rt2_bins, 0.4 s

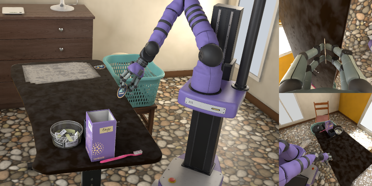R 172 -394 63, 42 -37 -83, -63 54 -56, 0, tips 19 -8 147, 18 6 147, -18 8 146, -18 -7 146. Camera 1627 326 824, -83 -36 -43, -43 90 8

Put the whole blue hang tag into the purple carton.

0 134 123 140 128 128 128 255 128 135 124 128 117 122 128 117 122 128 138 122
